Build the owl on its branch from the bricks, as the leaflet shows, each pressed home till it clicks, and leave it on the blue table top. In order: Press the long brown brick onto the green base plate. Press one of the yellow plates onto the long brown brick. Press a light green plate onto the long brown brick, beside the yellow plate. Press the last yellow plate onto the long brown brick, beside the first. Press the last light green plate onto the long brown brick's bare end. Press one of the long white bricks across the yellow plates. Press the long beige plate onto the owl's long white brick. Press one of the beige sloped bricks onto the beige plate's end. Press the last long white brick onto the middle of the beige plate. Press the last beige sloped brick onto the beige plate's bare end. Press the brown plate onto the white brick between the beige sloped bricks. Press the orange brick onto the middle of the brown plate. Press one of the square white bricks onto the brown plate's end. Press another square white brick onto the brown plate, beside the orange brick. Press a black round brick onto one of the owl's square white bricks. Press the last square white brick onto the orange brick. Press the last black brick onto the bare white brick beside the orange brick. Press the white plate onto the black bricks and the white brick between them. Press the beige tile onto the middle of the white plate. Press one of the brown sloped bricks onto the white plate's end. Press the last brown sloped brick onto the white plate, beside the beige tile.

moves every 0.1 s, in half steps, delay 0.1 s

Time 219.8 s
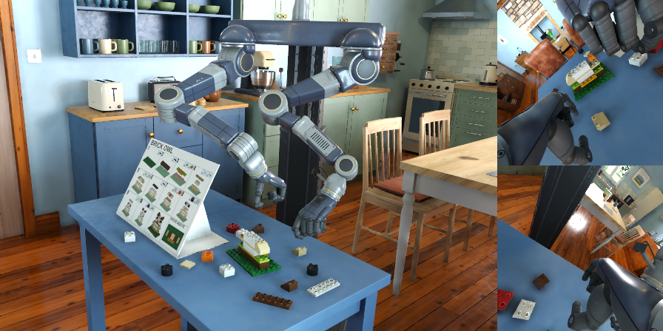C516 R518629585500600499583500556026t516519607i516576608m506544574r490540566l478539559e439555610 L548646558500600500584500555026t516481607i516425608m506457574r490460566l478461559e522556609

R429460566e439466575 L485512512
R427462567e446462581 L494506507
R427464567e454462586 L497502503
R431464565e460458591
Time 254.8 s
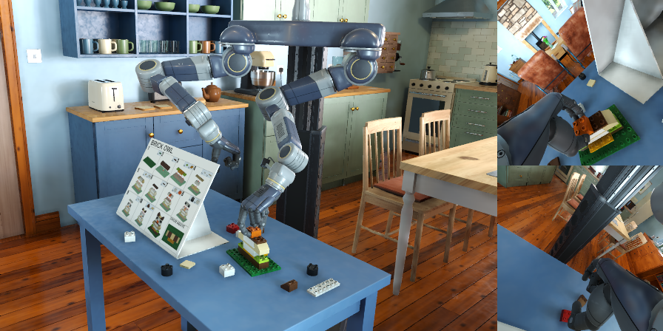C516 R484613616500600500583500556026t516519607i516576608m506544574r490540566l479539560e417538651 L508635549500600500587500549025t514474624i523434625m506433624r490457556l478458551e522556628

L505502502
hold
hold
L503502503t502480494i499510497m500509497
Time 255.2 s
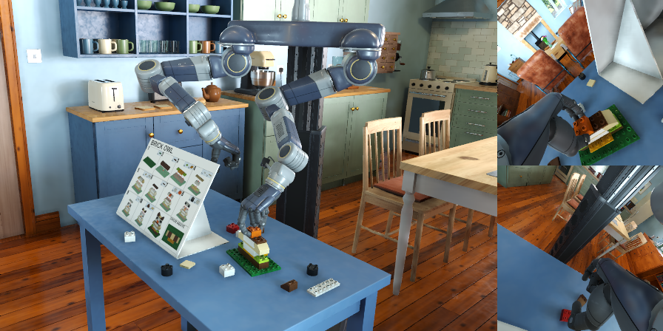C516 R484613615500600500583500556026t516519607i516576608m506544574r490540566l479539560e417538651 L508635549501600500587499549025t514474624i523434625m506433625r490457556l478458551e522556629

L503502501t500501500i500501500m500501500
L503500501t500502500i500499500m500499500
L503500501t500502500i500498500m500498500
Lt500502500i500496500m500496500
L503496501t500508500i500492500m500492500r500501502l500501502
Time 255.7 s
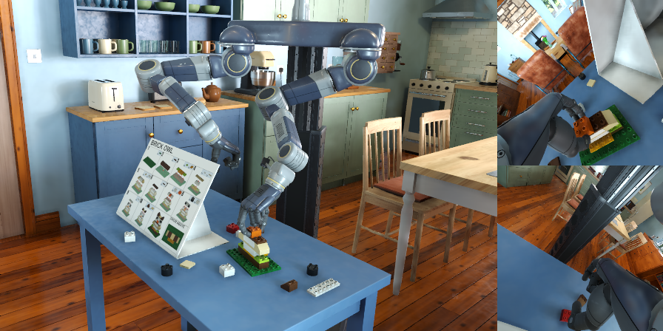C516 R484613615500600500583500556026t516519607i516576608m506544574r490540566l479539560e417538651 L508635549501600500587499549030t514477624i523432625m506431625r490457556l478458551e522556629

L500478500i500492500m500492500r500503503l500501504
L497460497t501505500i501495500m500495500r500502506l500501503
L483452483501498502500r500501504l501501505e486470486
L467458464e483468468
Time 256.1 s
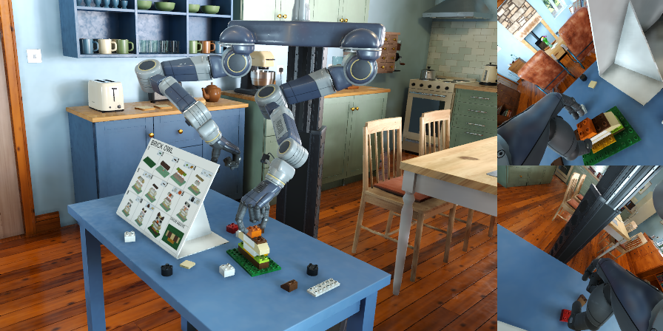C516 R484613615500600500583500556026t516519607i516576608m506544574r490540566l479539560e417538651 L507631548501600500587499549046t514484624i523423625m506423625r490460559l478460554e522554629

L452484448500498500500r500500502l501501503e488482451
L445516440t500499500r500500502l500500502e497500441
L448540443498498501500r500500502e504514438
L455556451499496503500r500500502l500500501e511524440
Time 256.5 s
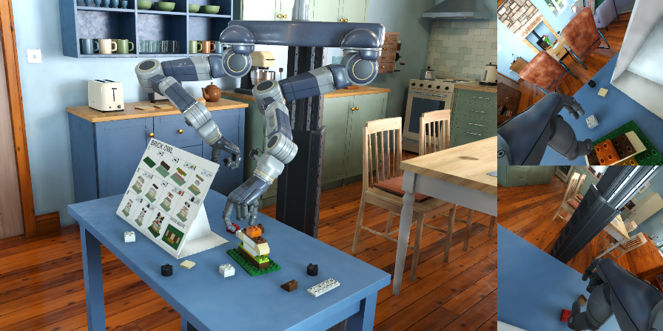C516 R484613616500600500583500556026t516519607i516576608m506544574r490540566l479539560e417538651 L497628538501600501586499550047t515484624i524423625m506423625r490460563l479461559e519550619

L467562465499496503500r500500502e515528451
L481560479e518528463
L492548490
L499534498
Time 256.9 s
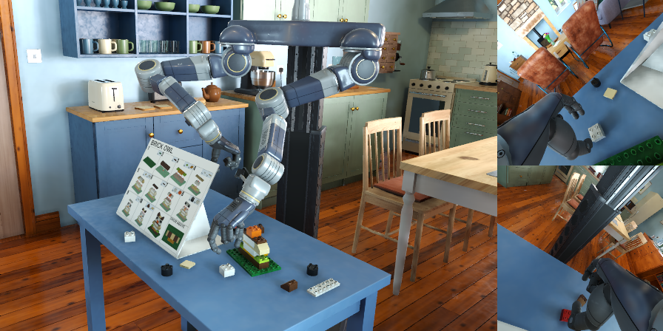C516 R484613615500600500583500556026t516519607i516576608m506544574r490540566l479539560e417538651 L489640529500600501586499552046t515484624i524423625m506423625r490460565l479461560e522555608

L501520502498498501500
L501510502
L503504501
hold
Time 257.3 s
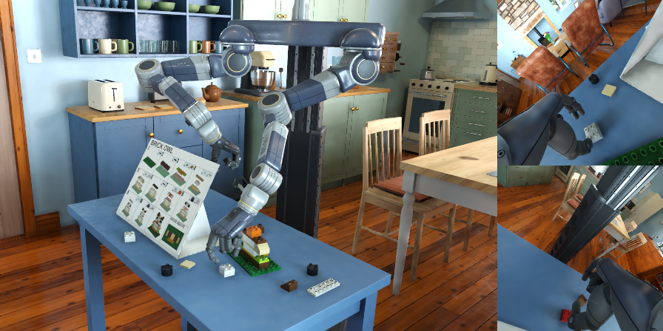C516 R484613616500600500583500556026t516519607i516576608m506544574r490540566l479539560e417538651 L488646529500600500585500553046t515484624i524423625m506423625r490460566l479461560e524558607

L503500501
hold
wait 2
L505502502500504500500
L508508505500506500500
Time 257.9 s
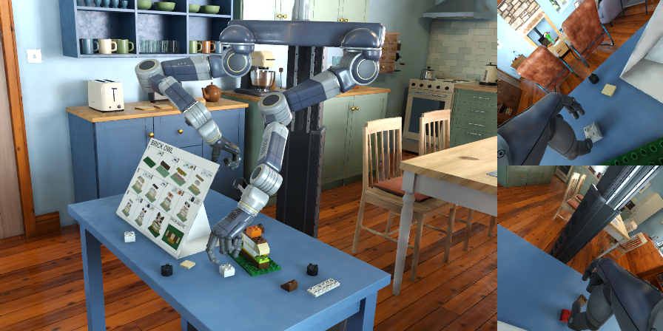C516 R484613615500600500583500556026t516519607i516576608m506544574r490540566l479539560e417538651 L489646529500600500585500553046t515484624i524423625m506423625r490460566l479461560e524558607

L508516505500506500500
L506522504501506502500
L505528502
L505532502500502500500
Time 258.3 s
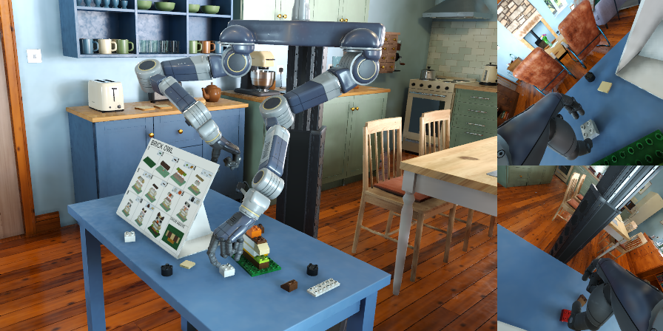C516 R484613616500600500583500556026t516519607i516576608m506544574r490540566l479539560e417538651 L490650530500600500587500549046t515484624i524423625m506423625r490460566l479461560e525561605

L503524501
L503516501
L503506501
L503502501e500496494
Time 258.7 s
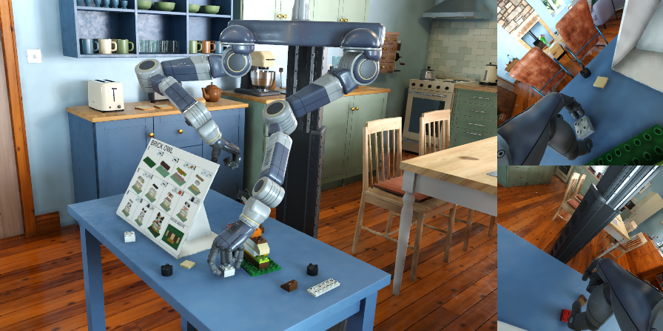C516 R484613615500600500583500556026t516519607i516576608m506544574r490540566l479539560e417538651 L490655530500600500588500548046t515484624i524423625m506423625r490460566l479461560e528564603

hold
hold
Lt500496500i500504500m500504500
Lt500488500i500512500m500512500
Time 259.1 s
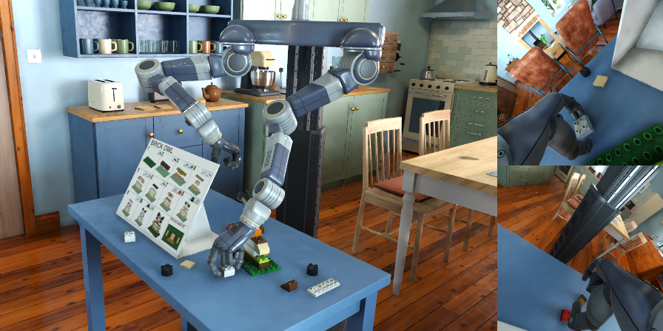C516 R484613616500600500583500556026t516519607i516576608m506544574r490540566l479539560e417538651 L490656530500600500588500548046t515484624i524423625m506423625r490460566l479461560e528563603

Li500512500
Lt500490500i500505500m500510500
Lt500495499i499503499m500502499
Lt502480494i499510497m500508496r500500498l500500498
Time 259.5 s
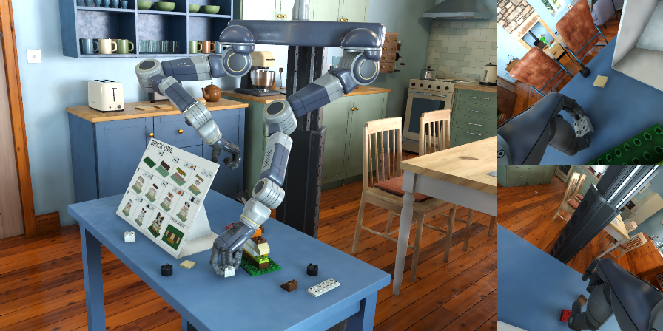C516 R484613616500600500583500556026t516519607i516576608m506544574r490540566l479539560e417538651 L490656530500600500588500548029t515476625i524433626m506432626r490460566l479461560e528563603

Lt504467487i498517495m499515493r500500497l501500497
Lt504463484i498519493m499518492r500500497
L503496501t504463484i497521493m499520492r500500497l501499497
L503476503r500500497
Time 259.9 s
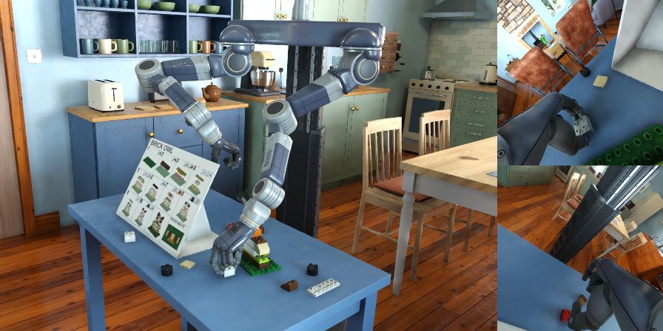C516 R484613615500600500583500556026t516519607i516576608m506544574r490540566l479539560e417538651 L490656530500600500588500548026t515473624i524433625m506432625r490460563l479461557e528563603

L505452502r500500497l500500498
L512428504r500500497l500500498e475466525
L521412511e472458532
L535406519r500499498l500499498e474458538
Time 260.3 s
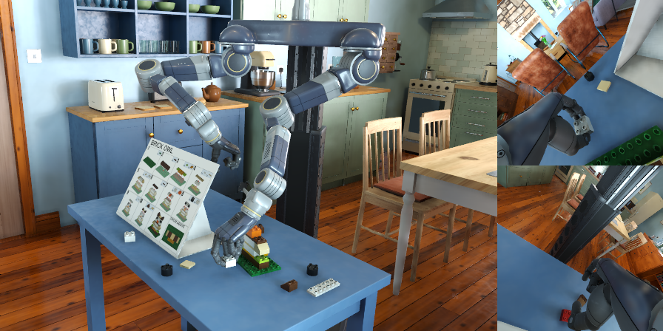C516 R484613615500600500583500556026t516519607i516576608m506544574r490540566l479539560e417538651 L491646530500600500588500548025t515473624i524433625m507433625r491460559l479460554e524559607

L548408524e478462538
L564420531e485470538
L576440535t504464484m499519492r499499499l500499499e493482533
L571480533e502502521
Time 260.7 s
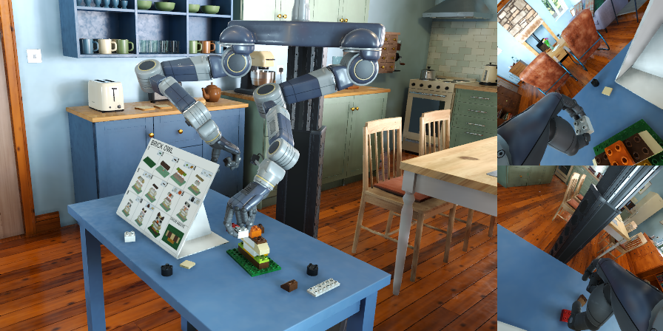C516 R484613616500600500583500556026t516519607i516576608m506544574r490540566l479539560e417538651 L501627535499600500588501548025t515473624i524433625m507433625r491459557l479459552e520551617

L558518527e506516510
L537536518r500498499l500500499
L516534509
L505522502
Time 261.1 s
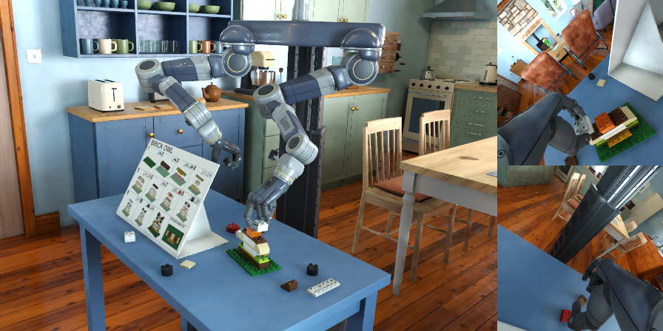C516 R484613616500600500583500556026t516519607i516576608m506544574r490540566l479539560e417538651 L512628541500600500588500548025t515473624i524433625m507433625r490458556l478458551e521553620

L504512500
hold
hold
L503500501
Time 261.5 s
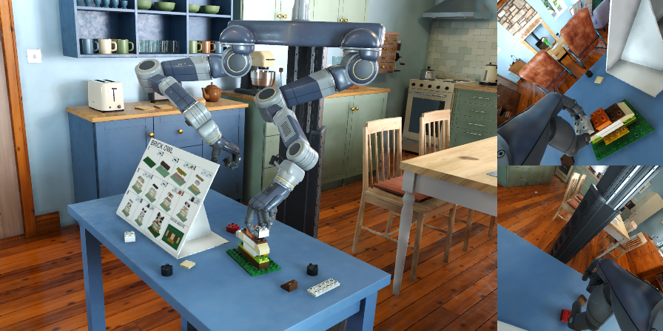C516 R484613616500600500583500556026t516519607i516576608m506544574r490540566l479539560e417538651 L513631541500600500588500548025t515473624i524433625m507433625r490457556l478458551e521555620

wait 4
L500504504
L496512506500498500500
L496512506
L500508504
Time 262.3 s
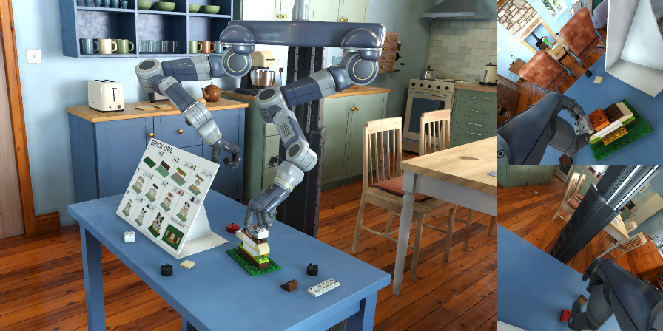C516 R484613615500600500583500556026t516519607i516576608m506544574r490540566l479539560e417538651 L512633541500600500588500548025t515473624i524433625m507433625r490457556l478458551e522556621

L501506502
L503504501
L503502501
hold
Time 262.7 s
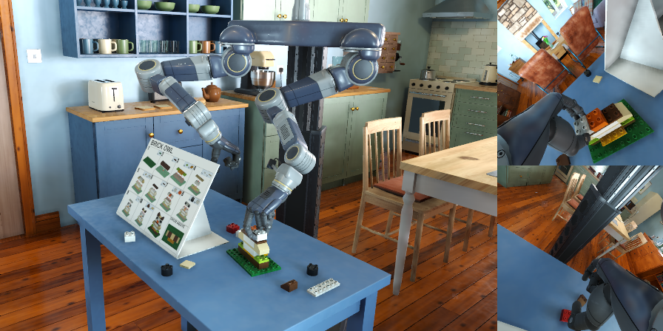C516 R484613616500600500583500556026t516519607i516576608m506544574r490540566l479539560e417538651 L512634542500600500587500549025t515473624i524433625m507433625r490457556l478458551e522556621

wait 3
L503506501t504465485i497520493
L503510501
L503514501
L504518500
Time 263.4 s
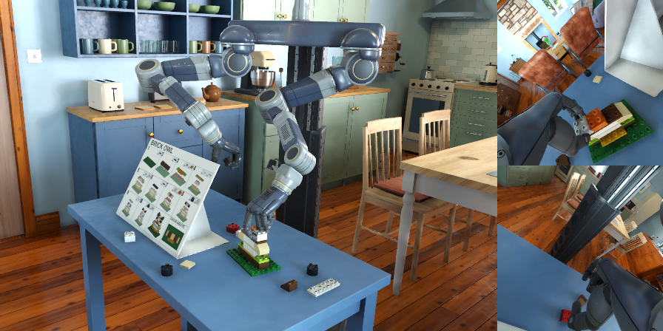C516 R484613616500600500583500556026t516519607i516576608m506544574r490540566l479539560e417538651 L512635542500600500587500549025t515474624i524434625m507433625r490457556l478458551e522557621

L504518500t505463484
L503520503
L503520503502500499500
L505518502
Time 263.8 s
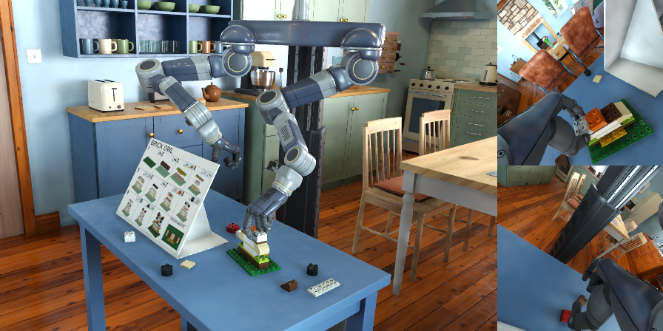C516 R484613616500600500583500556026t516519607i516576608m506544574r490540566l479539560e417538651 L512636542499600500587501549025t515474624i523434625m507434625r490457556l478458551e523558621

L505510502e498496494
L503502503
L503502503
L503502503
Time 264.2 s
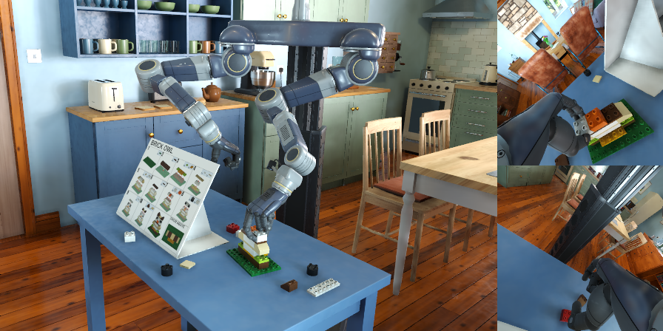C516 R484613615500600500583500556026t516519607i516576608m506544574r490540566l479539560e417538651 L512635542500600501587500549025t515474624i523434625m507434625r490457556l478458551e522556620

hold
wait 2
Rt501498504i500503506m499500504
Rt502491512i501512514m499505522
Rt500480516i502523515m499528543
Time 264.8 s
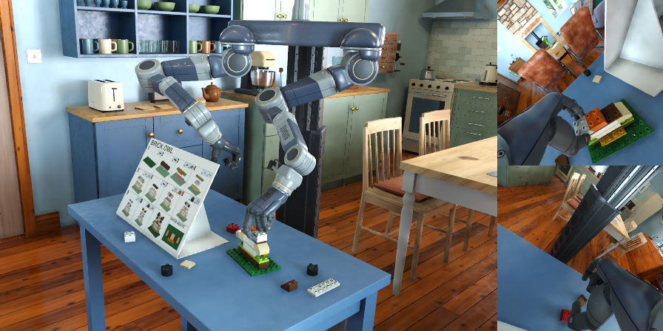C516 R484613616500600500583500556027t516518608i516577610m506544576r490540566l479539560e417538651 L512635542500600500587500549025t515474624i523434625m507433625r490457556l478458551e522556620

Rt499474511i504524508m499551542
Rt500480504i506512503m500553525
Rt499491500i505502501m502532506
Rt498497499i503501500m502515500
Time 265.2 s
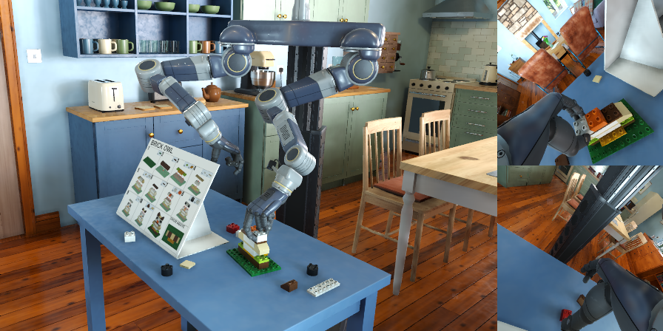C516 R484613616500600500583500556092t517491624i521604624m505591625r490540566l479539560e417538651 L512635542500600500587500549025t515474624i523434625m507433625r490457556l478458551e522556620

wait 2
Rm500501500 Lt503469489i498516495m498515494
L503500501t501488497i499506498m499506498
Lt500501500i500499500m501500500
L503500501t500502500i500498500m501498500
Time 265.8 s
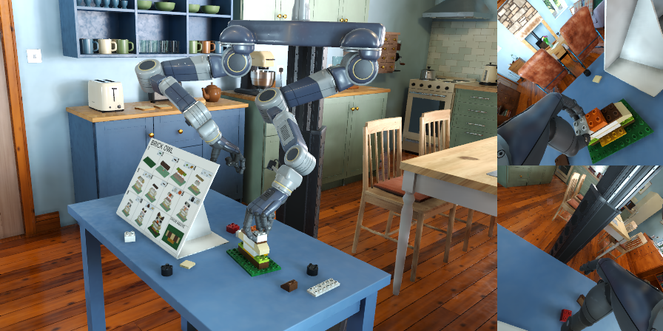C516 R484613616500600500583500556096t515488623i523605624m507606626r490540566l479539560e417538651 L512635542500600501587500549026t515474624i523433625m506433625r490457556l478458551e522556620

L503498503t500502500i500497500m501497500
L503494503t500503500i500496500m500496500
L504478500t500509500i500491500m500490500r500501502l500501501
L510460498500496500500t500507500i500493500m499493500r500502506l501502505
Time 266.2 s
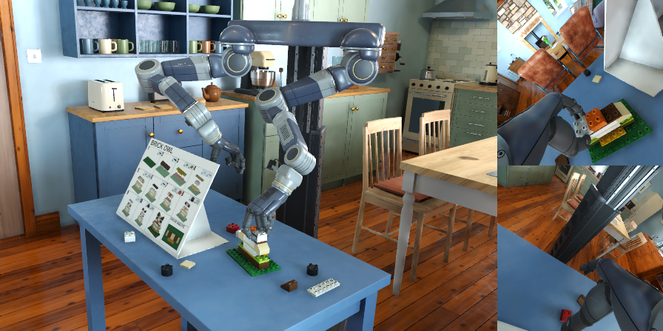C516 R484613615500600500583500556096t515488623i523605624m507606626r490540566l479539560e417538651 L512635542500600501587500549033t515477624i524430625m508429625r490457556l478458551e522556621

L534448493500488500500r500501504l501501504
L558442488500478500500r500503504l501501506e489472494
L573440485500474500500r500502504e489472487
L579440482500472500500l500501504e490474480
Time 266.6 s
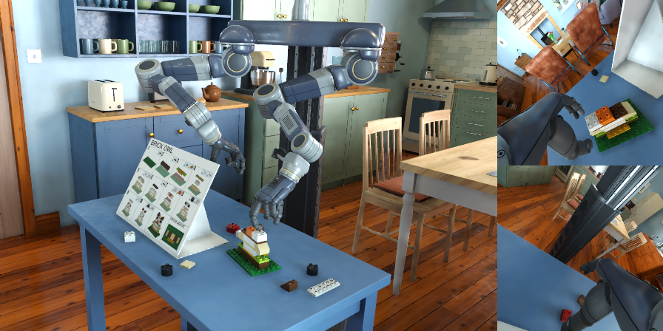C516 R484613616500600500583500556096t515488623i523605624m507606626r490540566l479539560e417538651 L518624540500600500583500556047t515484624i524423625m507422625r490459561l479460556e520551621

L581442482500472500500t500499500r500500502e492476473
L581444482500472500500r500500502e492476469
L583444481500472500500r500499501e494476462
L583446481500472500500r500499501
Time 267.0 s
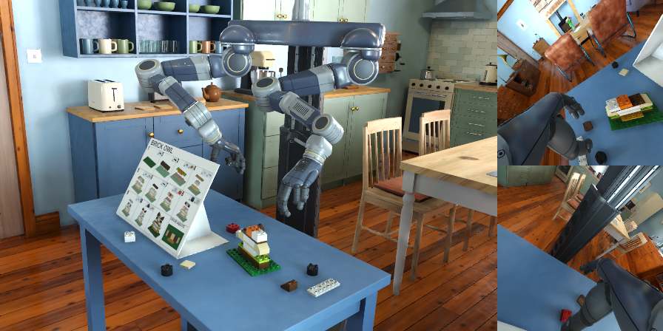C516 R484613615500600500583500556096t515488623i523605624m507606626r490540566l479539560e417538651 L536612536500600500569500573046t515484624i524423625m507422625r490461565l478461560e518546616

L575454484500476500500
L563462486500480500500
L546476491500486500500
L530488495502492499500e500492478
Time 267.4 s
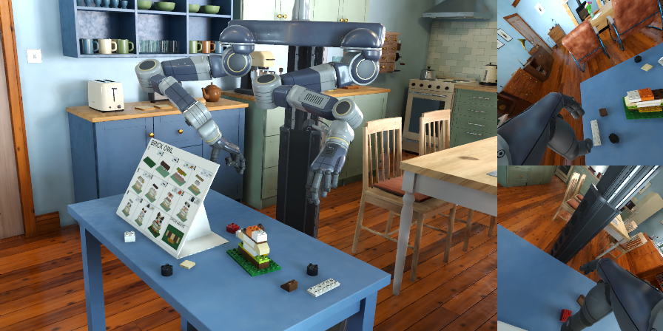C516 R484613615500600500583500556096t515488623i523605624m507606626r490540566l479539560e417538651 L551601532499600500554500584046t515484624i524423625m507422625r490460566l478461560e518543608

L515494499
L504498500500498500500
L503500501
hold
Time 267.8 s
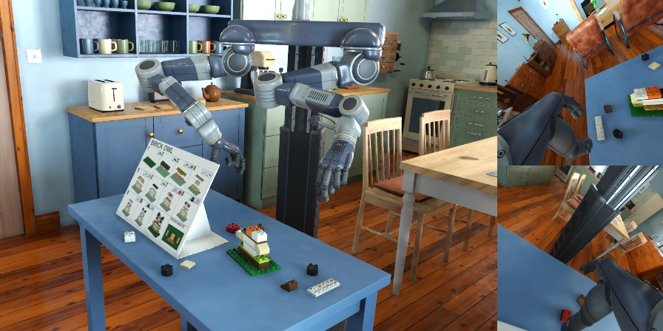C516 R484613615500600500583500556096t515488623i523605624m507606626r490540566l479539560e417538652 L555600531500600501550500586046t515484624i524423625m507422625r490460566l478461560e518542605

hold
B499501500
B492505499
B480512498
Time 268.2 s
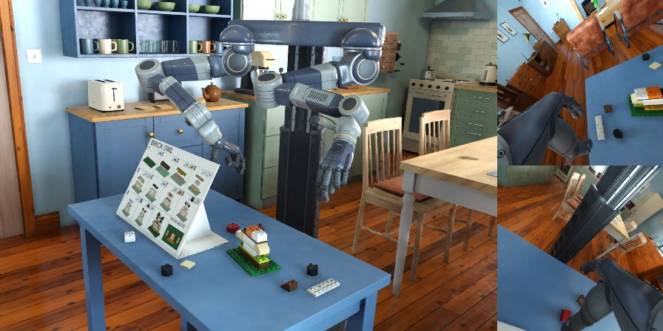C516 R484613616500600500583500556096t515488623i523605624m507606626r490540566l479539560e417538652 L555600532500600501550500586046t515484624i524423625m507422625r490460566l478461560e518542605

B470519498
L513496510498500501500 B469520498
B477514498
hold
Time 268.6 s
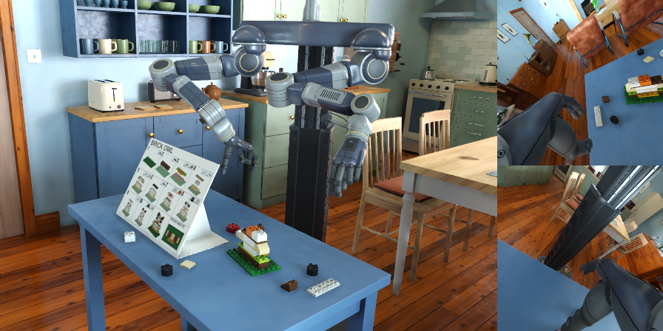C516 R497613626500600500583500555096t515488623i523605624m507606626r490540566l479539560e427538660 L567599541500600500551500586046t515484624i524423625m507422625r490460566l478461560e528542613

hold
hold
hold
L507496506
